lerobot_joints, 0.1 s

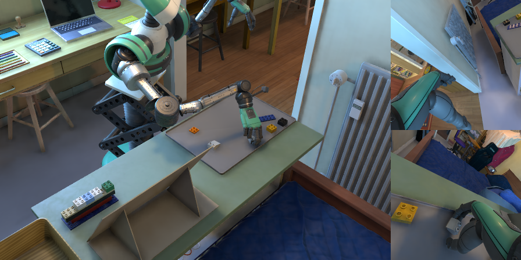R joints 79 32 -70 89 33 -100 92, 622 -172 20, -1 0 -100, 70 -71 0, 47, tips 15 16 124, 23 78 125, 6 77 125, -10 40 66, -21 39 60. L joints 6 55 55 129 74 -110 9, 362 436 211, 0 0 -100, -100 0 0, 96, tips 15 12 123, 21 -106 124, 4 -106 125, -13 -107 122, -28 -104 102. Torso joints 173. Base. Camera 876 -1442 1115, -29 71 -64, 92 38 1
{"right_j1.pos": 79.1, "right_j2.pos": 31.5, "right_j3.pos": -69.8, "right_j4.pos": 88.6, "right_j5.pos": 32.9, "right_j6.pos": -100.2, "right_j7.pos": 92.3, "right_grip.pos": 49, "right_thumb_x.pos": 14.5, "right_thumb_y.pos": 15.7, "right_thumb_z.pos": 124.2, "right_index_x.pos": 23.2, "right_index_y.pos": 77.5, "right_index_z.pos": 125.1, "right_middle_x.pos": 5.9, "right_middle_y.pos": 77.1, "right_middle_z.pos": 125.4, "right_ring_x.pos": -9.6, "right_ring_y.pos": 40.1, "right_ring_z.pos": 65.6, "right_little_x.pos": -21.0, "right_little_y.pos": 38.6, "right_little_z.pos": 59.6, "left_j1.pos": 6.1, "left_j2.pos": 55.0, "left_j3.pos": 55.5, "left_j4.pos": 129.3, "left_j5.pos": 74.1, "left_j6.pos": -110.1, "left_j7.pos": 9.4, "left_grip.pos": 100, "left_thumb_x.pos": 15.0, "left_thumb_y.pos": 12.0, "left_thumb_z.pos": 123.1, "left_index_x.pos": 21.1, "left_index_y.pos": -105.7, "left_index_z.pos": 124.2, "left_middle_x.pos": 4.0, "left_middle_y.pos": -106.2, "left_middle_z.pos": 125.3, "left_ring_x.pos": -12.5, "left_ring_y.pos": -106.9, "left_ring_z.pos": 121.5, "left_little_x.pos": -28.1, "left_little_y.pos": -104.4, "left_little_z.pos": 102.2, "t1.pos": 173.3, "forward.pos": 0.0, "left.pos": 0.0, "turn_left.pos": 0.0}

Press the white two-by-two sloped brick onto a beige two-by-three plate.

{"right_j1.pos": 80.4, "right_j2.pos": 28.6, "right_j3.pos": -70.7, "right_j4.pos": 84.5, "right_j5.pos": 33.4, "right_j6.pos": -103.8, "right_j7.pos": 98.0, "right_grip.pos": 41, "right_thumb_x.pos": 14.5, "right_thumb_y.pos": 20.7, "right_thumb_z.pos": 124.2, "right_index_x.pos": 23.2, "right_index_y.pos": 73.6, "right_index_z.pos": 125.1, "right_middle_x.pos": 5.9, "right_middle_y.pos": 72.1, "right_middle_z.pos": 125.3, "right_ring_x.pos": -9.7, "right_ring_y.pos": 40.1, "right_ring_z.pos": 65.3, "right_little_x.pos": -20.6, "right_little_y.pos": 38.6, "right_little_z.pos": 59.6, "left_j1.pos": 6.0, "left_j2.pos": 54.9, "left_j3.pos": 55.4, "left_j4.pos": 129.3, "left_j5.pos": 74.0, "left_j6.pos": -110.0, "left_j7.pos": 9.3, "left_grip.pos": 100, "left_thumb_x.pos": 15.0, "left_thumb_y.pos": 12.0, "left_thumb_z.pos": 123.1, "left_index_x.pos": 21.1, "left_index_y.pos": -105.7, "left_index_z.pos": 124.2, "left_middle_x.pos": 4.0, "left_middle_y.pos": -106.2, "left_middle_z.pos": 125.3, "left_ring_x.pos": -12.5, "left_ring_y.pos": -106.9, "left_ring_z.pos": 121.5, "left_little_x.pos": -28.1, "left_little_y.pos": -104.4, "left_little_z.pos": 102.2, "t1.pos": 173.6, "forward.pos": -0.1, "left.pos": 0.2, "turn_left.pos": 0.0}
